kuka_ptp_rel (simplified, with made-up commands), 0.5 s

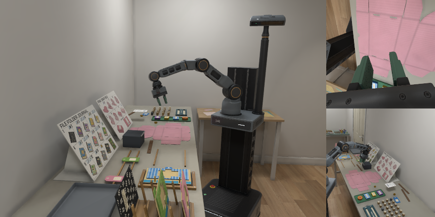R joints 43 46 63 8 89 -90, 458 -340 229, -13 30 -94, 70 -65 -31, 33. Torso joints 576. Base. Camera 1865 628 581, -80 -55 -22, -57 82 1

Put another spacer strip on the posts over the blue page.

PTP_REL {A1 -0.03, A2 0.24, A3 -0.33, A4 0.00, A5 0.13, A6 0.05}
SET_base({forward -118.2, left 14.0, turn_left -13.89})
